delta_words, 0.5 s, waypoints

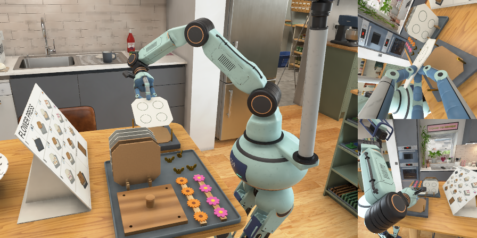R -117 433 1174, 27 40 -88, -12 92 38, 0, tips 0 -9 147, 6 5 146, -6 5 146. Base. Camera 1545, 1 40 91, 100 -2 0

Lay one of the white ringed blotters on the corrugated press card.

R right 2 down 51 near 7 cw 1 tipleft 1t500509495i491493494m509494494 B500500500
